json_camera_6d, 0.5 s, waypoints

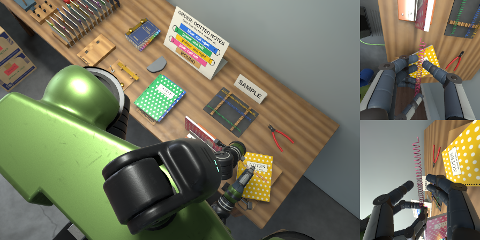R 274 202 1165, 63 -61 48, -12 53 84, 25, tips 0 -22 145, 12 20 146, -12 21 146. L 217 147 1184, 16 24 96, 63 -77 9, 8, tips 0 13 145, 12 -11 146, -12 -12 146. Base. Camera 1336, -1 -35 -94
{"right": {"position": [0.274, 0.202, 1.165], "rotation": [0.764, 0.591, -0.259, -0.124, 0.529, 0.840], "gripper": 0.025, "thumb": [0.000, -0.022, 0.145], "index": [0.012, 0.020, 0.146], "middle": [-0.012, 0.021, 0.146]}, "left": {"position": [0.217, 0.147, 1.184], "rotation": [-0.760, -0.586, 0.280, 0.629, -0.773, 0.089], "gripper": 0.008, "thumb": [0.000, 0.013, 0.145], "index": [0.012, -0.011, 0.146], "middle": [-0.012, -0.012, 0.146]}, "base": [0.000, 0.000, 0.000]}

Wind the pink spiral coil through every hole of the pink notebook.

{"right": {"position": [0.275, 0.202, 1.166], "rotation": [0.764, 0.591, -0.259, -0.125, 0.529, 0.839], "gripper": 0.024, "thumb": [0.000, -0.021, 0.145], "index": [0.012, 0.020, 0.146], "middle": [-0.012, 0.020, 0.146]}, "left": {"position": [0.216, 0.149, 1.184], "rotation": [-0.756, -0.589, 0.285, 0.512, -0.804, -0.302], "gripper": 0.000, "thumb": [0.000, 0.005, 0.141], "index": [0.012, -0.004, 0.143], "middle": [-0.012, -0.004, 0.143]}, "base": [0.000, 0.000, 0.000]}
